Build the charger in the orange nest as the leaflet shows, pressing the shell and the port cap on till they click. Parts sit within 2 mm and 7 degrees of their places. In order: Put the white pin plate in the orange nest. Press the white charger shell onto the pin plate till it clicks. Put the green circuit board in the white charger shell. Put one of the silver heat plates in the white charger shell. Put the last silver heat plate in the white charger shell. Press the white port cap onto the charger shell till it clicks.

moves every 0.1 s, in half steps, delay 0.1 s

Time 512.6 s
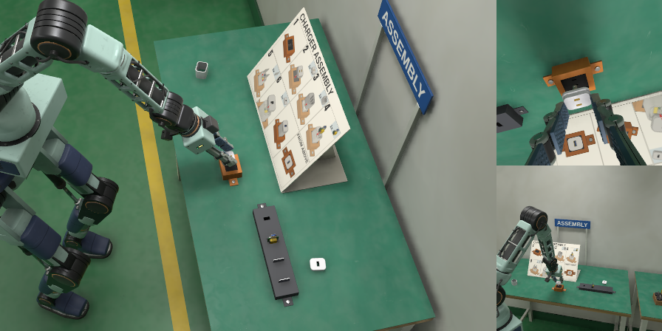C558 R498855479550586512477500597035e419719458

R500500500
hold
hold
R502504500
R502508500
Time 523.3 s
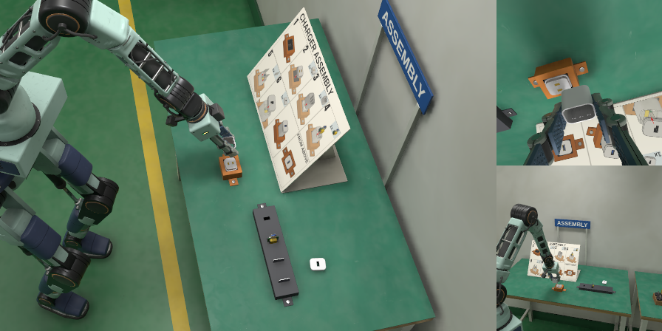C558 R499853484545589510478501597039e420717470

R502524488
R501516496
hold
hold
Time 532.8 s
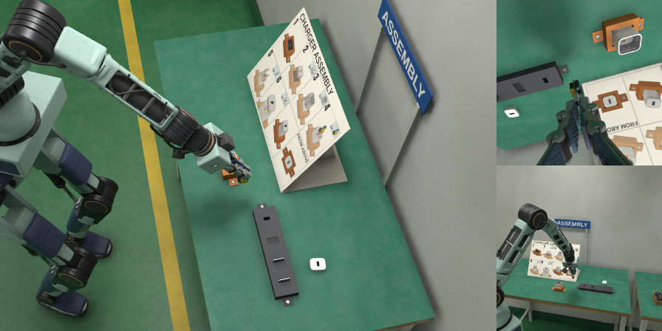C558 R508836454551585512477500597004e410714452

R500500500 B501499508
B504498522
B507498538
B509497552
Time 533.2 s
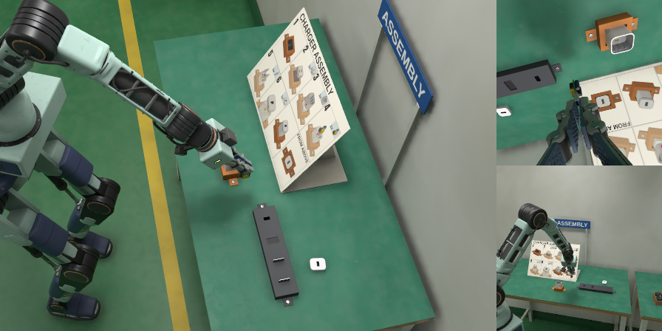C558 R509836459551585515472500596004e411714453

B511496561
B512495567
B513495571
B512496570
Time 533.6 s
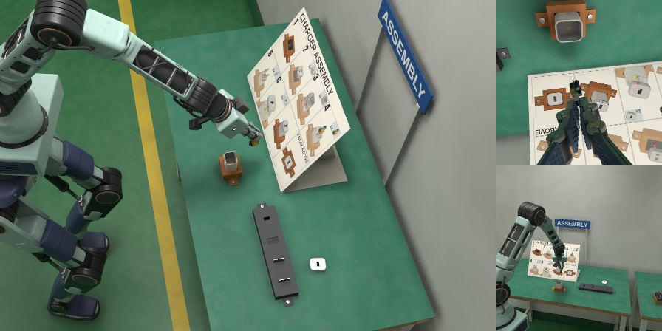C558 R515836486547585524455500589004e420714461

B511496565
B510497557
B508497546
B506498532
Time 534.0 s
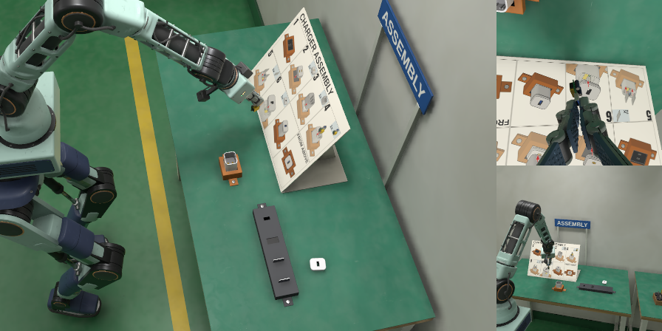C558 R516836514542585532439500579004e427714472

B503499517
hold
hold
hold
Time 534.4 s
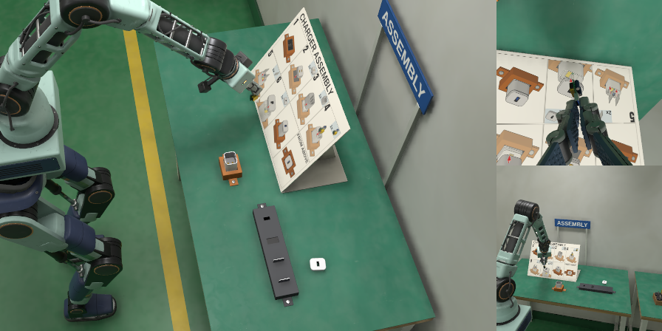C558 R515836520540585534435500576004e429714475

hold
hold
R498498498
R496488487500502500500
R490480472500508500500
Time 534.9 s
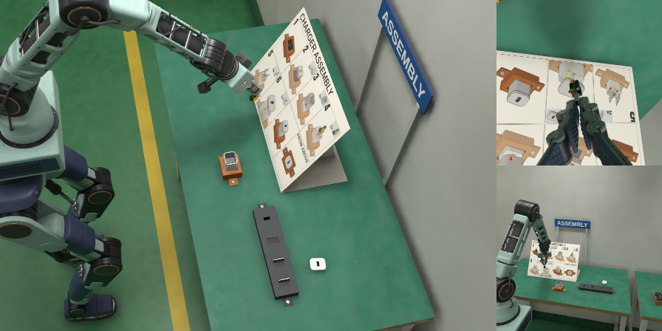C558 R515835520540585534436500577004e428714475

R479484445500516500500
R469496417500524500500
R463506402500532500500
R461514400500536502500
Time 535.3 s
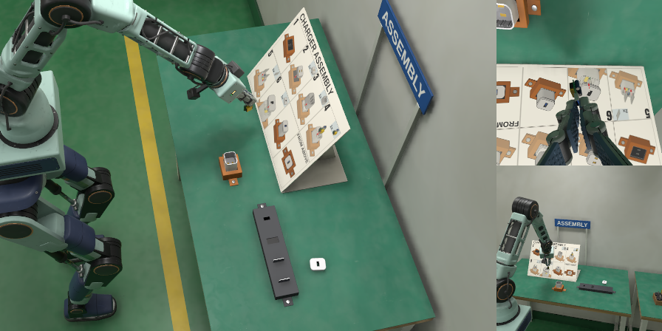C558 R510833506545585528447500585004e422710471

R463520402500536502500
R466524407498532502500
R471532419498526502500
R476536438500518500500
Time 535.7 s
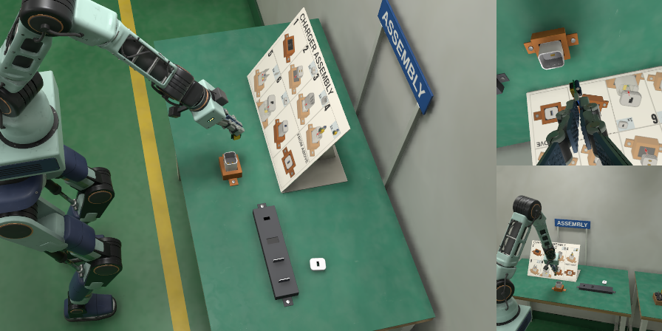C558 R502837485550585515470500595004e416707463

R486536466500510500500
R494528485
R498516500
R500504500
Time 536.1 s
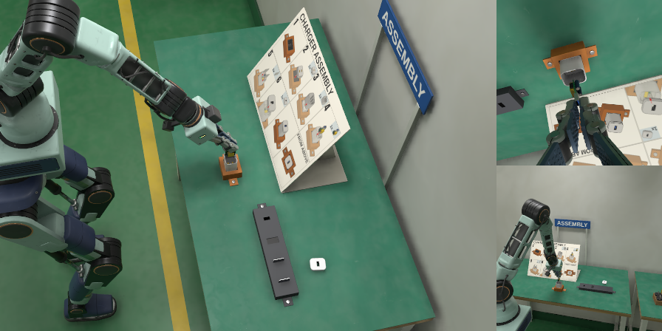C558 R499844479551585512476500597004e418711454

hold
hold
R500502500500502500500
R500506500
R500510502498500500500
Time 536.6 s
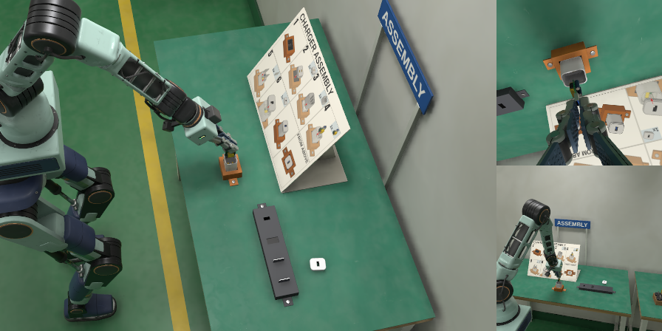C558 R499844479551585512477500597004e418711454

R500510502
R500510500
R500510500
R500510500
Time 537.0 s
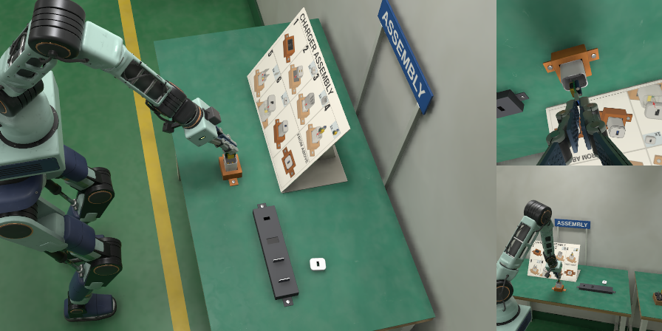C558 R499847479551585511477501597004e420712453

R500508500
R500506500
R500506500
R500506500
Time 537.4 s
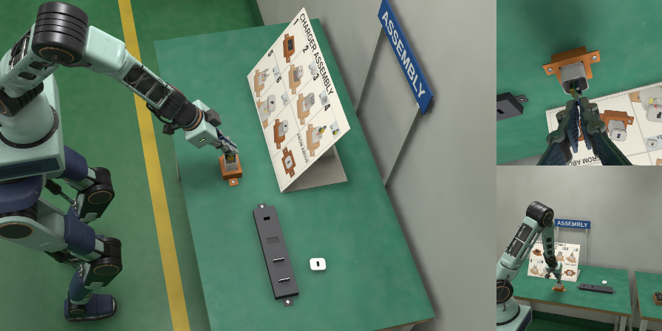C558 R499848479551585511477501597004e422714452

R500506500
R500506500
R500508500
R500508500
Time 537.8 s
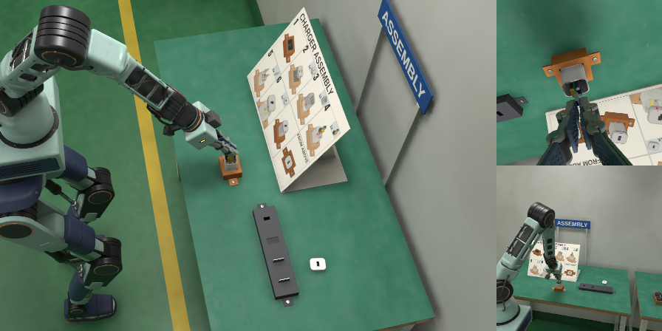C558 R499850479551585511477501597004e423715451

R500506500
R500506500
R500510500
R500512500e510512487
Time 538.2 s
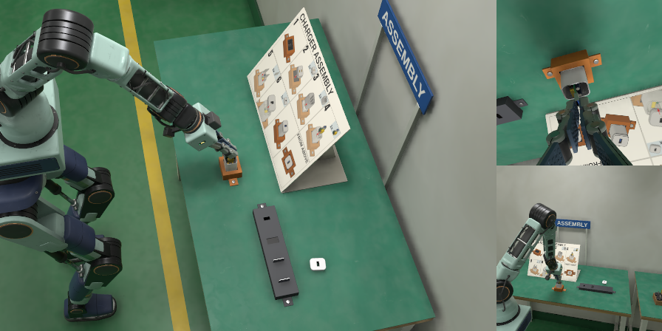C558 R499851479551585511477501597004e424716450

R500512500e510512487
R500510500e507510491
R500510500e507510493
R500510500e507508495
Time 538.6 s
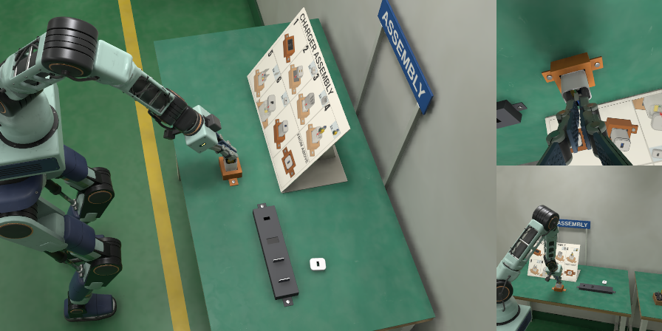C558 R499854480551585511477501597004e426718447

R500506500e504506497
Re502504498
hold
R500502500
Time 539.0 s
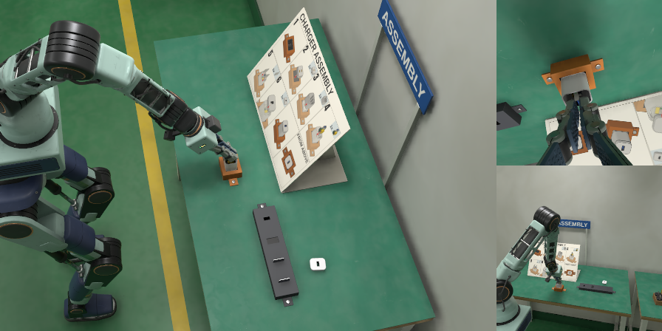C558 R499855480551585511477501597004e427720446

hold
hold
R500502500500502500510
R500502500500502500509
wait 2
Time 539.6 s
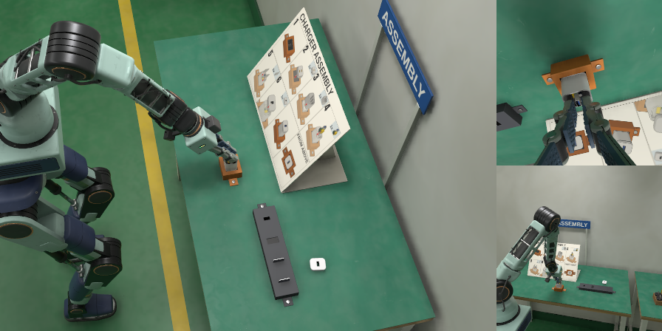C558 R499855479552585511477501597015e427720446

R500492500
R500478500
R503468490
R512468473
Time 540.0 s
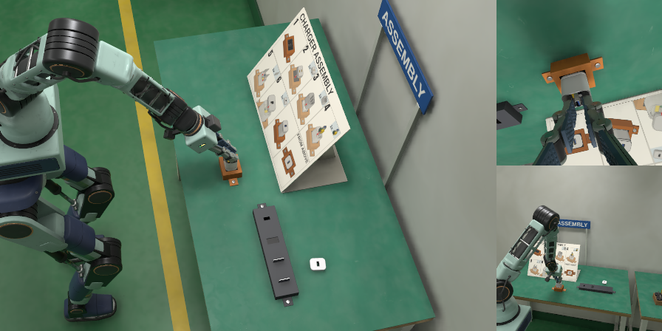C558 R499853479552585511477501597015e425718448

R525474449
R536484428500498500500
R540494415500498500503
R543500407
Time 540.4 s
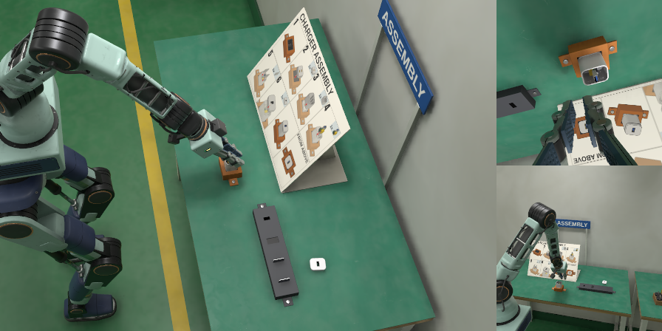C558 R504848470551585511477501597015e421715448

R543502409
R542504411
R543504409
R542506411502500500500
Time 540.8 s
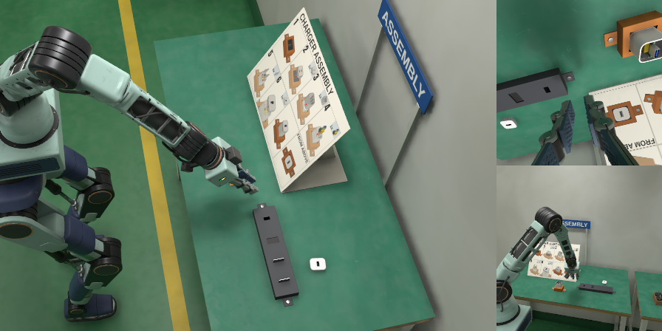C558 R513848450551585512476501597018e423720440

R543506407
R543504409e518534474
R543504409e522538475
R542508411500502498500e522544473
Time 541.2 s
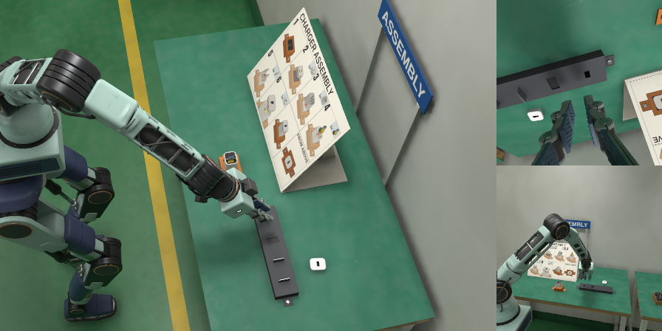C558 R522849430550586513476500597018e426727434

R538516416e522548471
R532522430e522548473
R523524453
R514526474
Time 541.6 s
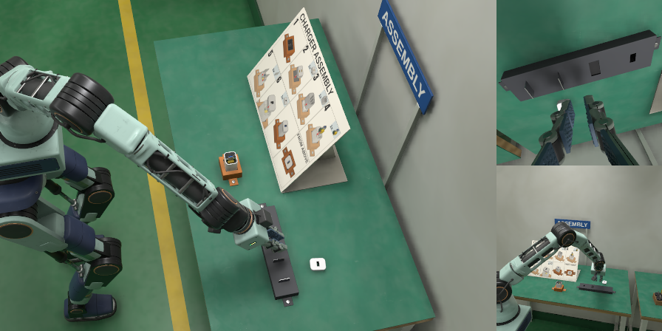C558 R530852413550585513477499597018e431737428

R505520491
hold
hold
hold
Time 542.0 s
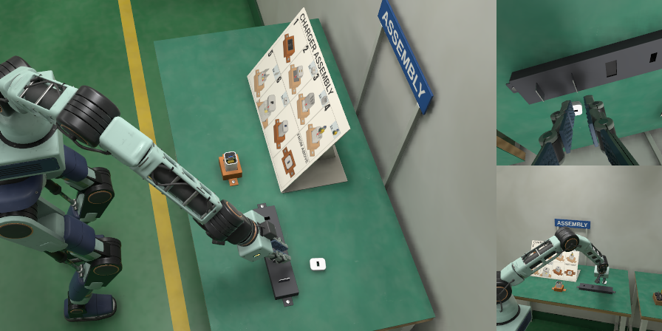C558 R532857409551585513477500597018e433742426

R506512503
R510522503
R510526503
R506524501
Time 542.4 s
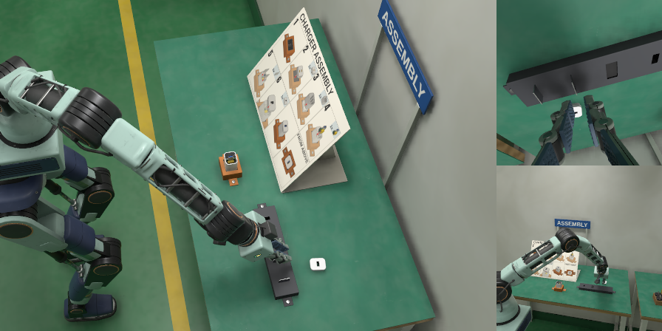C558 R533859410551585512477500597018e434743425

R502518500
R500512500
hold
hold
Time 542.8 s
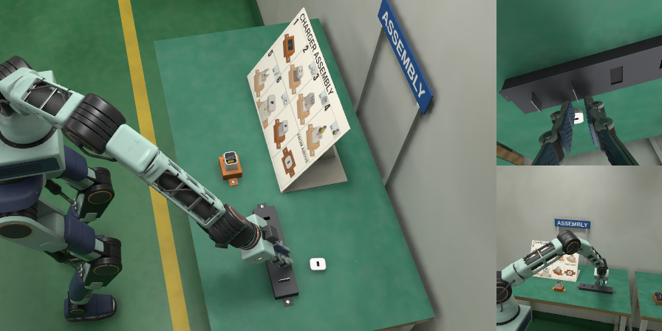C558 R534863410551585512477500597018e436746425

hold
R500500502500500500482
hold
hold
hold
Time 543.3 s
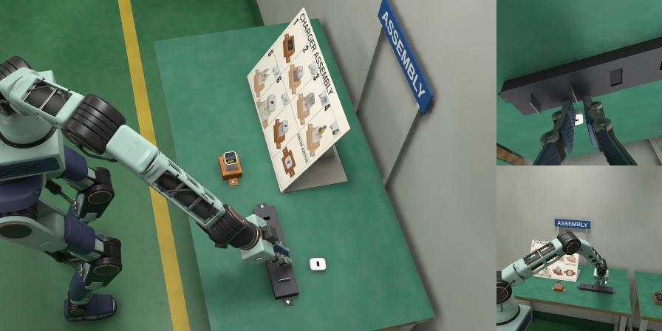C558 R534863410551585512477500597010e436746425

hold
hold
hold
R500500500
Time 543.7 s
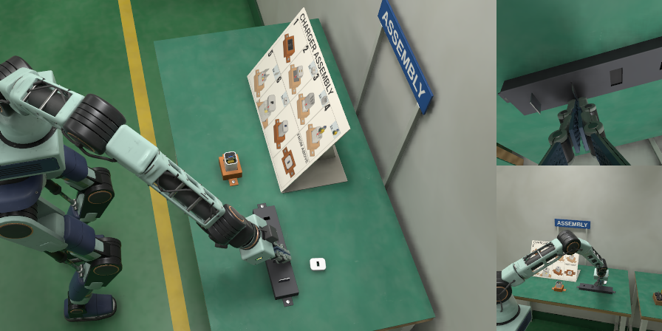C558 R534863410551585512477500597000e436746425

hold
hold
R500490500
R500478502
R494466515
